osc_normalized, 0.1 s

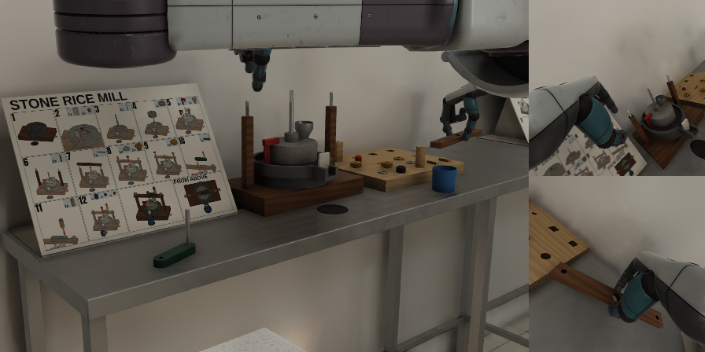R 755 -660 71, 4 0 -100, 99 14 4, 15, tips 21 32 153, 23 79 155, 9 54 80. L 631 188 304, 34 -24 -91, -84 35 -41, 26, tips 22 -26 153, 22 -91 155, 9 -54 93. Base. Camera -373 957 419, 76 -60 -25, -62 -78 0

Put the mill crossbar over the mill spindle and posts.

[-0.019, 0.138, 0.050, 0.003, 0.004, -0.013, 0.99, 0.000, 0.000, 0.000, 0.000, 0.000, 0.000, 0.000, 0.006, -0.003, 0.000, 0.000, 0.000, 0.000, 0.000, 0.000, 0.56, 0.000, 0.000, 0.000, 0.000, 0.000, 0.000, 0.000, 0.000, 0.000, 0.000, 0.000, 0.000]
